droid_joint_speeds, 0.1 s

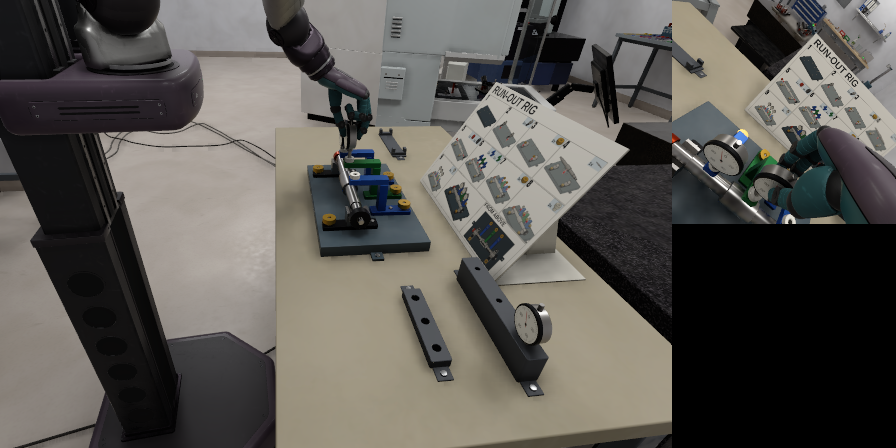R joints 41 47 52 136 41 -44 -59, 451 33 1050, 6 -4 -100, 100 2 6, 14, tips 16 36 126, 21 67 128, 1 65 131, -10 40 66, -22 39 60. Torso joints 879. Base. Camera 241 -740 1331, 20 81 -55, 98 -22 4

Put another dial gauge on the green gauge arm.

[-0.03, 0.11, -0.05, 0.00, -0.10, -0.08, 0.04, 1.00, 0.000, 0.000, 0.000, 0.000, 0.000, 0.000, 0.000, 0.000, 0.000, 0.000, 0.000, 0.000, 0.000, 0.000, 0.000, 0.000, 0.000, 0.000, 0.00]
